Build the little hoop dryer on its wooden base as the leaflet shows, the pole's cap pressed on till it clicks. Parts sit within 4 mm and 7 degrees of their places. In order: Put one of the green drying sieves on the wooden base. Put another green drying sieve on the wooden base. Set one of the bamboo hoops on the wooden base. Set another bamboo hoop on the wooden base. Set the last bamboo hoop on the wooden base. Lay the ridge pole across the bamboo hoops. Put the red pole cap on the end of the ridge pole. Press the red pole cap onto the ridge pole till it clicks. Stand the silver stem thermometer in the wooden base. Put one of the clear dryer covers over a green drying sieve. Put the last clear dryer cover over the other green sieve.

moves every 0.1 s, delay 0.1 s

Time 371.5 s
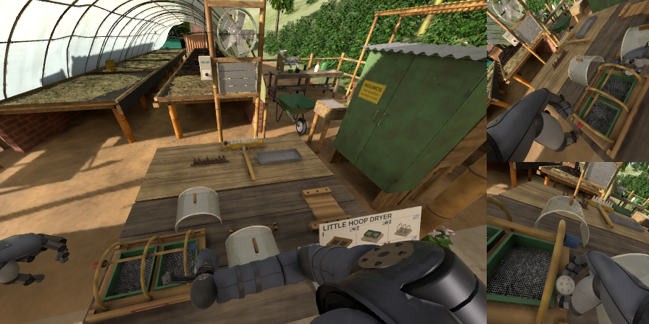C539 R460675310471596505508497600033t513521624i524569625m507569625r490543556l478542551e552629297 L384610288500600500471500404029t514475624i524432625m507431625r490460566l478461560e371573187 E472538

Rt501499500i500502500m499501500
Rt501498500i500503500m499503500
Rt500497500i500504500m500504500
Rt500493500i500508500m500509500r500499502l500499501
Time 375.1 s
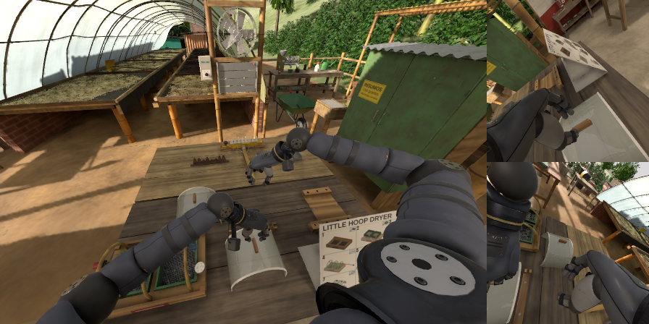C539 R516610359500600500404499529029t515525624i524569626m506569625r490540566l478539559e608564315 L512642321499600500403499478026t515474624i524433625m507433625r490460566l478461560e425602271 E472538

Le498499500
hold
hold
L500508501e498497501
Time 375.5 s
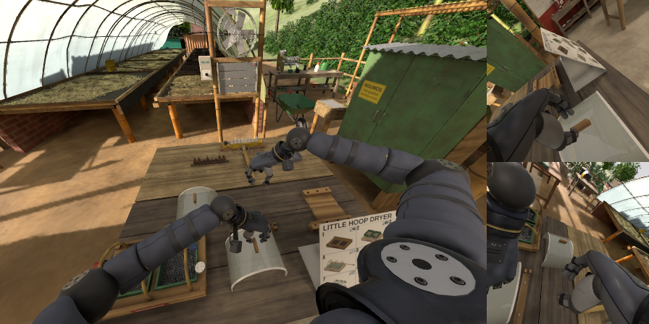C539 R516610359500600500404500529029t515525624i524569626m506569625r490540566l478539559e609564315 L513644321500600500402500479026t515474624i524433625m507433625r490460566l478461560e426600272 E472538

L500516501e498495502
R500500499 L499518500
L499517500t500496500i500504500m500504500
L500516500t500495500m500505500
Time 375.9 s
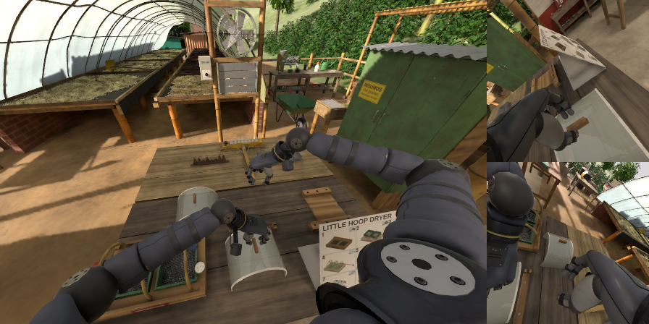C539 R516610359499600500404499529029t515525624i524569626m506569625r490540566l478539559e609564315 L512650322499600500402499478026t515474624i524433625m507433625r490460566l478461560e425600272 E472538

L500514499i500505500m500505500
L500508500t500496500i500505500m500505500
Lt500496500i500505500m500505500
Lt500496500i500505500m500505500
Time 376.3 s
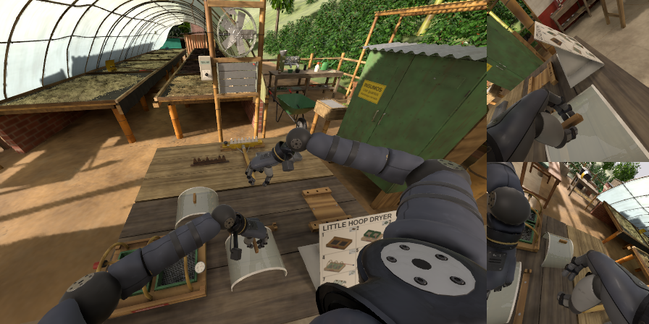C539 R516610359499600500404499529029t515525624i524569626m506569625r490540566l478539559e609564315 L512656322500600500402500478015t515468624i524439625m507439625r490460566l478461560e426602270 E472538

Lt500496500i500505500m500505500
Lt500497499i500502499m500502499
Lt501490497i499504498m499504498r500499498l501500498
Lt501484494i498506497m499506496r500500497
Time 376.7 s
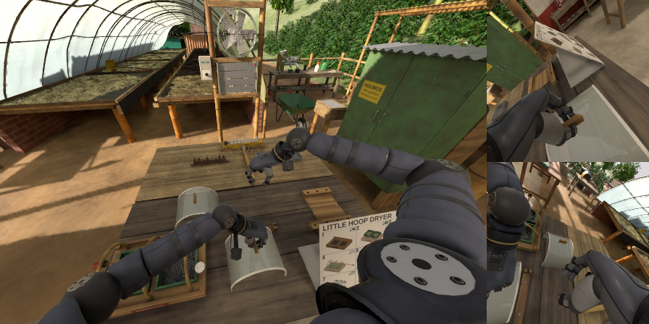C539 R516610359500600500404499529029t515525624i524569626m506569625r490540566l478539559e609564315 L513656322500600500402500478009t515467625i524443626m507443626r490460566l478461560e426602271 E472538

Lt501483494i498508497m499507496l501500497
Lt501483494m500508496r500500497
Li499509497r500500497l501500497
Lr500500497
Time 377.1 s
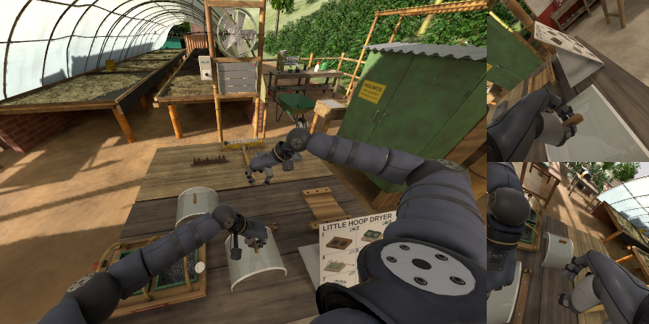C539 R516610359500600500404499529029t515525624i524569626m506569625r490540566l478539559e609564315 L512656322500600500402500478007t515465624i523443625m506443625r491460562l479461557e426602270 E472538

Lr500500497l500500498
L500494499t502483494i498508497r499500497l500500498
L499483500
L495471500500496500500r500499498l500499498e486483506
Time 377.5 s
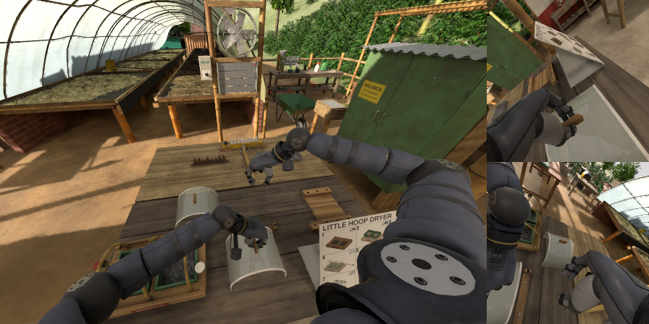C539 R516610359499600500404499529029t515525624i524569626m506569625r490540566l478539559e609564315 L512655321500600500402500478007t515465624i524443625m507443625r491460559l479461554e426602271 E472538

L487463499500490499500e475474507
L481458498500485499500e470474503
L477454498500483500500r499498499l500499499
L476452498500482500500
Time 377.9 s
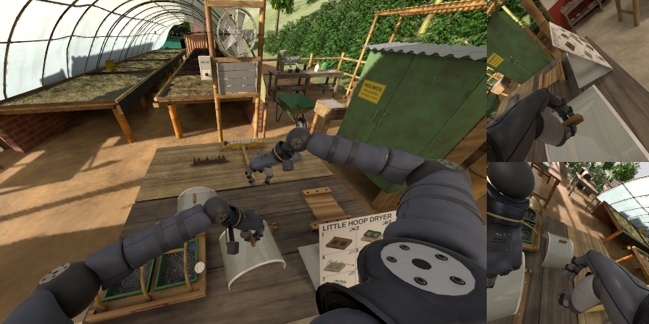C539 R516610359499600500404499529029t515525624i524569626m506569625r490540566l478539559e609564315 L507640321500600500406501466007t515465624i524443625m507443625r491459557l479460552e417593272 E472538

L477452498500481499500
L477454497500481499500
L476456495500481500500
L474463489500482500500
